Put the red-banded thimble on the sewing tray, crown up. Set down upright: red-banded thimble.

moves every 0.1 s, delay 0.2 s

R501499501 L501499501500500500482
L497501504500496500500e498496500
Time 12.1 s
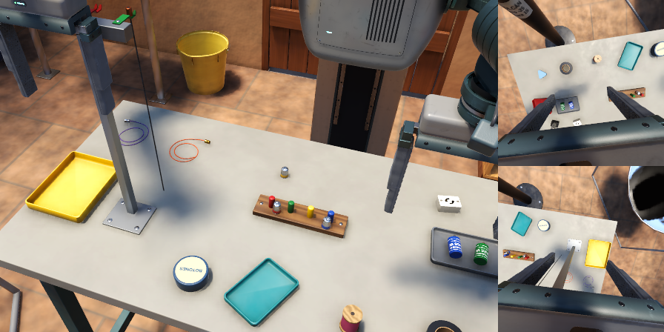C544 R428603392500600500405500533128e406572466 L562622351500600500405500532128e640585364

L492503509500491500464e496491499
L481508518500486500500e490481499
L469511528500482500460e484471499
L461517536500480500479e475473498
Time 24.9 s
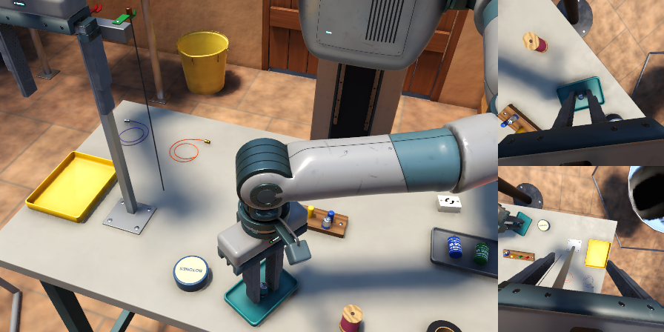C544 R428603393500600500405500533128e406572466 L502670353500600500421500439028e586596366

L501476501
L502465501500500500519
L501451501
L501444501500500500519
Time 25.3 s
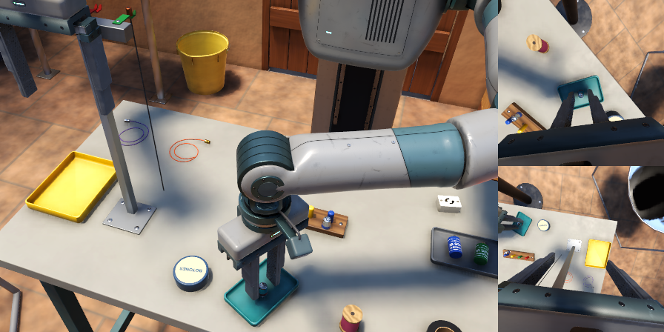C544 R428603392500600500405500533128e406572466 L502664353500600500420500439051e587593366

L501448501
L502459501
L502475501500500500500
hold
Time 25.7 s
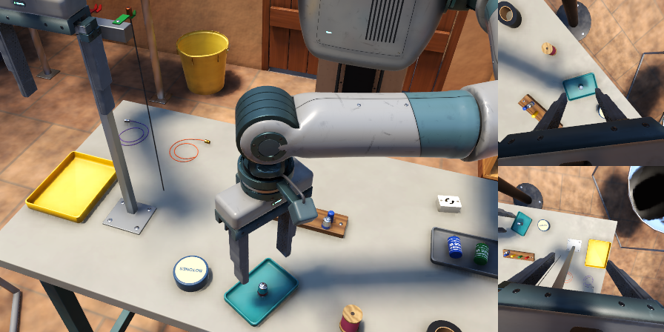C544 R428603393500600500405500533128e406572466 L502648353500600500420500439070e587583366

hold
hold
hold
hold
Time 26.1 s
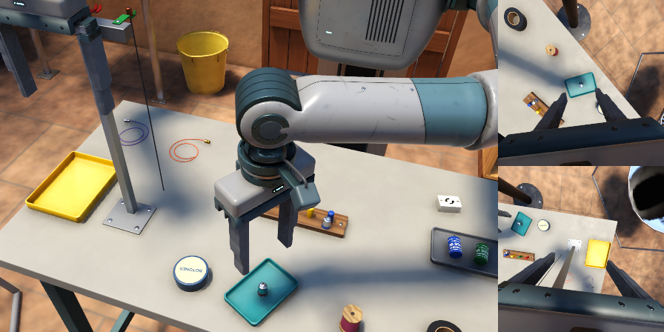C544 R428603392500600500405500533128e406572466 L502645353500600500420500439070e587582366

hold
hold
hold
hold
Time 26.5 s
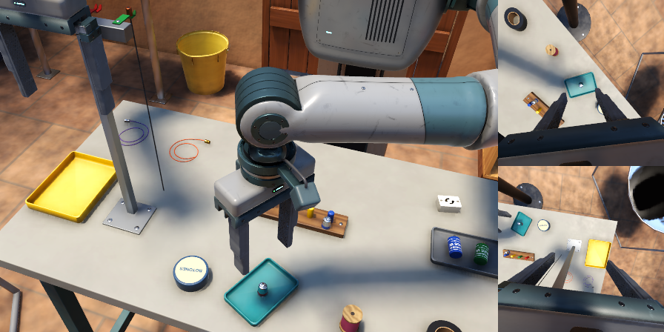C544 R428603393500600500405500533128e406572466 L502645353500600500421500439070e587582366

hold
hold
hold
hold
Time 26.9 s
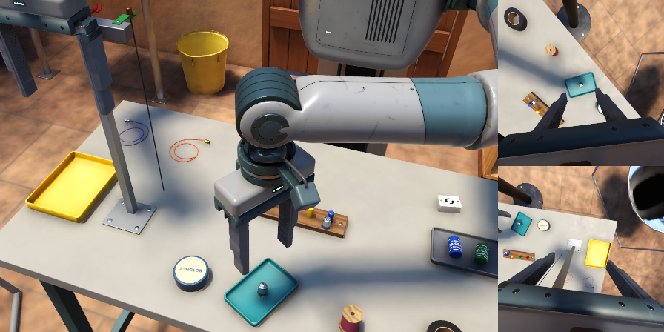C544 R428603393500600500405500533128e406572466 L502645353500600500421500439070e587582366

done
